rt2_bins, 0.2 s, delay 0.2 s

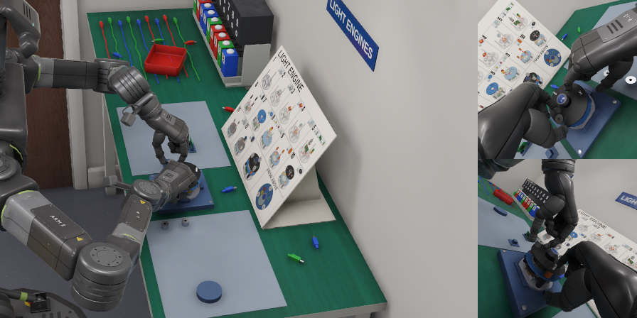R 466 -73 60, 36 41 -84, 56 63 54, 29, tips 15 17 125, 15 78 126, 6 44 74, -10 40 66, -21 39 59. L 460 8 83, 0 0 -100, -93 38 0, 11, tips 15 -28 124, 15 -66 125, 6 -44 75, -10 -40 66, -21 -39 60. Base. Camera 164 -1469 1246, 24 76 -60, 97 -25 8

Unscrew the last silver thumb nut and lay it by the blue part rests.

0 128 128 128 128 128 128 179 128 128 128 128 128 128 128 128 128 128 128 128 128 128 128 128 128 128 128 128 128 244 128 124 128 128 132 128 128 128 128 128 128 128 128 128 128 128 128 128
